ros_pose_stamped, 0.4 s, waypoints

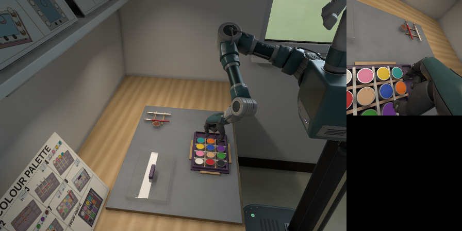R 408 -41 86, 0 1 -100, 78 -63 0, 28, tips 15 17 124, 15 77 125, 7 44 74, -10 40 66, -21 40 60. Base. Camera 475 836 798, 10 -81 -57, -99 -13 1
pose: {position: {x: 0.4076, y: -0.0407, z: 0.0861}, orientation: {x: -0.902, y: -0.431, z: -0.002, w: 0.002}}
gripper: {position: 0.0283}
thumb: {thumb_x: 0.0147, thumb_y: 0.0168, thumb_z: 0.1242}
index: {index_x: 0.0149, index_y: 0.0767, index_z: 0.1252}
middle: {middle_x: 0.0065, middle_y: 0.0437, middle_z: 0.0745}
ring: {ring_x: -0.0097, ring_y: 0.0405, ring_z: 0.0664}
little: {little_x: -0.0210, little_y: 0.0395, little_z: 0.0595}
base: {forward: 0.0000, left: 0.0000, turn_left: 0.000}

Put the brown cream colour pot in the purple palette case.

pose: {position: {x: 0.5439, y: -0.1039, z: 0.1005}, orientation: {x: -0.820, y: -0.573, z: -0.002, w: 0.003}}
gripper: {position: 0.0286}
thumb: {thumb_x: 0.0148, thumb_y: 0.0163, thumb_z: 0.1242}
index: {index_x: 0.0149, index_y: 0.0769, index_z: 0.1252}
middle: {middle_x: 0.0066, middle_y: 0.0437, middle_z: 0.0737}
little: {little_x: -0.0208, little_y: 0.0395, little_z: 0.0597}
base: {forward: 0.0000, left: 0.0001, turn_left: 0.000}
